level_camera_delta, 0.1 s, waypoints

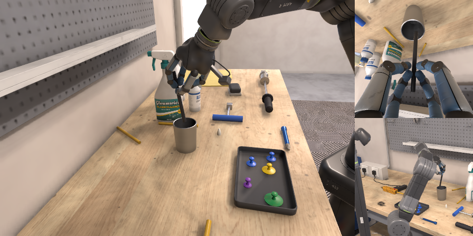R -10 221 632, -45 80 40, -89 -41 -19, 14, tips 0 -19 146, 18 0 146, 4 12 143, -11 -4 143. Camera 1332, -3 46 89, 100 6 0

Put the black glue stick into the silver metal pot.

R503547505498504502486t500500500i500500500m496495497r505505497
